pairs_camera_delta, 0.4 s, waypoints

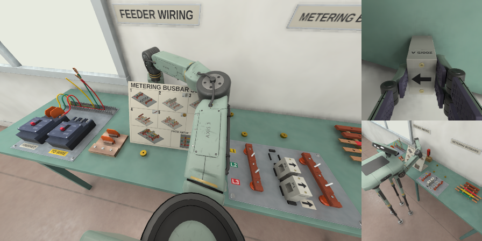R -138 -156 758, -3 55 83, -99 12 -11, 33. Base. Head 12 45. Camera 500, 0 -71 -71

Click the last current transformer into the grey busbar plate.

position x=+5 y=-93 z=-107 rotation rx=+0.8 ry=+1.5 rz=+3.1 grip=-13 | base forward=+0 left=+0 turn_left=+0.0
